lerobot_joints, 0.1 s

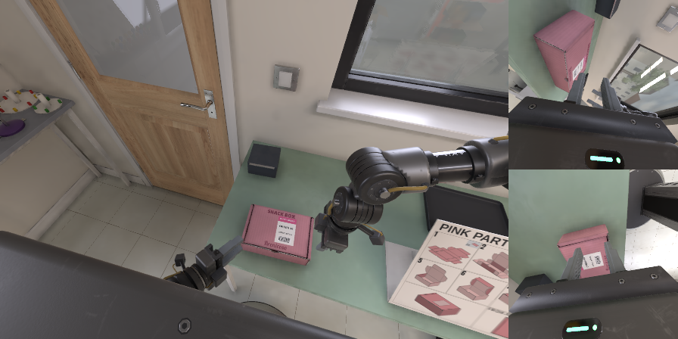R joints 85 18 -111 121 -67 -17 100, 380 -107 1015, 0 9 -100, -100 0 0, 40. L joints -1 41 -89 126 58 -13 -77, 308 115 1002, 83 -49 -27, 31 0 95, 30. Torso joints 933. Base. Camera 123 18 1621, 58 15 -80, 25 -97 0
{"right_j1.pos": 84.6, "right_j2.pos": 17.7, "right_j3.pos": -111.4, "right_j4.pos": 121.2, "right_j5.pos": -67.2, "right_j6.pos": -17.5, "right_j7.pos": 100.4, "right_grip.pos": 37, "left_j1.pos": -0.7, "left_j2.pos": 41.1, "left_j3.pos": -89.3, "left_j4.pos": 126.1, "left_j5.pos": 57.9, "left_j6.pos": -12.7, "left_j7.pos": -76.6, "left_grip.pos": 28, "t1.pos": 933.2, "forward.pos": 0.0, "left.pos": 0.0, "turn_left.pos": 0.0}

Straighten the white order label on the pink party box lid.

{"right_j1.pos": 85.4, "right_j2.pos": 19.6, "right_j3.pos": -111.3, "right_j4.pos": 122.6, "right_j5.pos": -67.6, "right_j6.pos": -16.7, "right_j7.pos": 100.0, "right_grip.pos": 37, "left_j1.pos": -0.6, "left_j2.pos": 41.3, "left_j3.pos": -89.3, "left_j4.pos": 126.1, "left_j5.pos": 57.9, "left_j6.pos": -12.7, "left_j7.pos": -76.4, "left_grip.pos": 28, "t1.pos": 933.1, "forward.pos": 0.0, "left.pos": 0.0, "turn_left.pos": 0.0}
